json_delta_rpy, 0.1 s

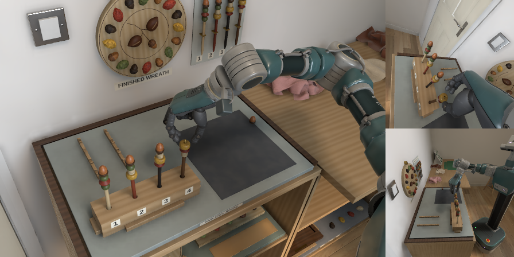R 515 -117 205, 0 0 -100, 96 27 0, 25, tips 15 27 125, 24 67 126, 7 67 125, -10 41 61, -22 40 55. Base. Camera 224 427 785, 33 -66 -67, -87 -49 5

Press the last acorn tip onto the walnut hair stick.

{"arm": {"position": {"x": -2.2, "y": -14.0, "z": 11.6}, "little": {"little_x": 0.2, "little_y": 0.5, "little_z": 1.2}}}
